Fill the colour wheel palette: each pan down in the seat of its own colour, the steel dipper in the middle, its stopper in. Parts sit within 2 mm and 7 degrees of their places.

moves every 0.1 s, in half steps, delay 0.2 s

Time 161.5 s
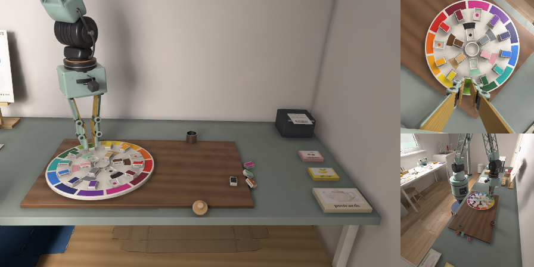C527 R417628483500600500416500445018e393441428

R500502500500500500510
R500502500500500500508
hold
hold
R499498499
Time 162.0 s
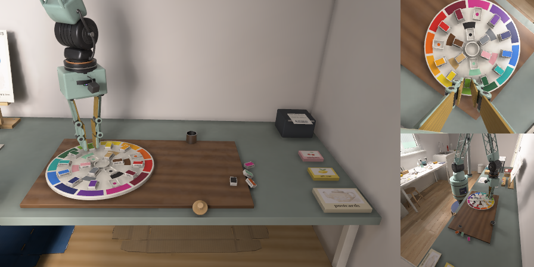C527 R417628482500600500416500445024e393441429

R500486500
R503476500500502500500
R520476495500508500500
R541482488500512500500
R568488479499514501500
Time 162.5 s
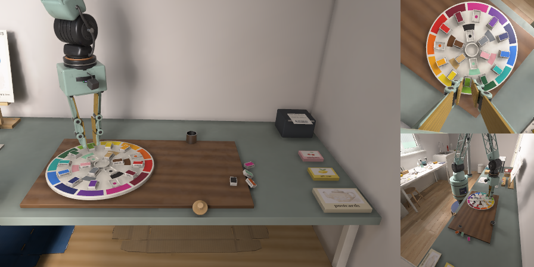C527 R418626482500600500416500446026e392440427

R590494472499514501500
R602498468500514500500
R605498468500516497500
R607500467499516496500
R607502467499514496500
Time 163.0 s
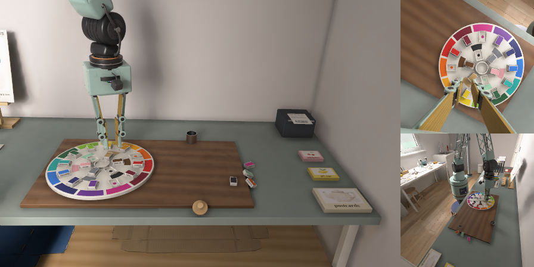C527 R437623477499600501410499456026e403440421

R608500468499514496500
R607500467499514496500
R607500467499514496500
R607500467499516496500
R608502468499516496500
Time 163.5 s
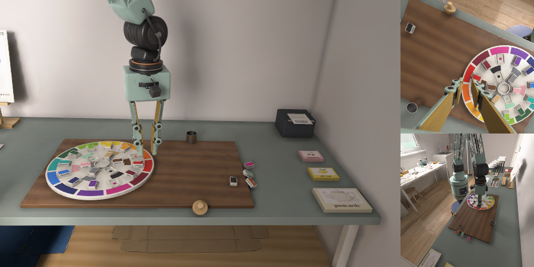C527 R468623467498600501404499471026e419443415

R608502468499514496500
R607500467499514496500
R607502467499514496500
R608500468499514496500
R605502468499514496500
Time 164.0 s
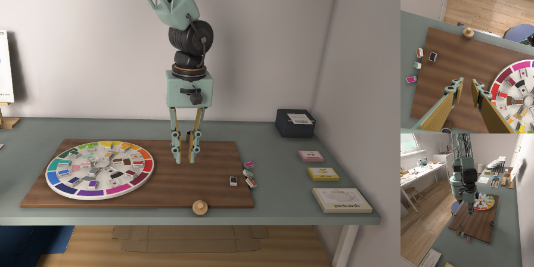C527 R497622458498600501401498484026e435449409

R600504471499516496500
R588506473499514496500
R570510480499514496500
R553512485499512496500
R534512492499508496500
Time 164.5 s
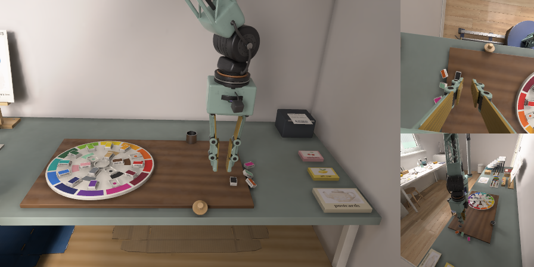C527 R523623450498600501400498498026e450458405

R520510495499506496500
R509506497
R504504499
hold
hold
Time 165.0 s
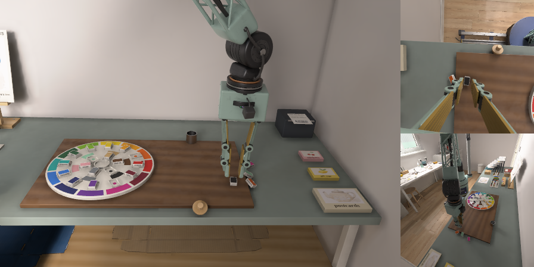C527 R530626448499600500400499504026e455462404

hold
R500510500
R499522499
R499524499
R500518500
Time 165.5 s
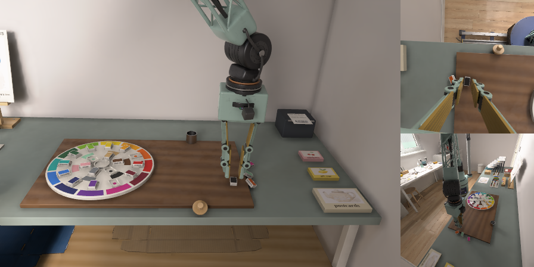C527 R530627448500600500400500504026e455462404

R500512500
hold
hold
R500500500500500500488
hold
hold
